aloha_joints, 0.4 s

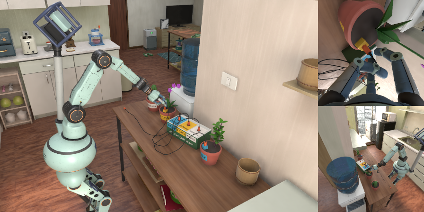R joints -5 22 107 -84 25 110, 616 -45 160, 63 -35 -70, 60 -36 72, 26, tips 0 28 102, 15 8 147, -15 8 146. Torso joints 284. Base. Camera -181 -1401 1017, 42 77 -48, 88 -48 1
[-0.092, 0.390, 1.868, -1.466, 0.429, 1.913, 0.18, 0.000, 0.028, 0.102, 0.015, 0.008, 0.147, -0.015, 0.008, 0.146, 0.284, 0.000, 0.000, 0.000]

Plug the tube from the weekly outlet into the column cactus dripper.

[-0.116, 0.302, 1.942, -1.372, 0.412, 1.891, 0.18, 0.000, 0.028, 0.102, 0.015, 0.008, 0.147, -0.015, 0.008, 0.146, 0.284, 0.000, 0.000, 0.000]
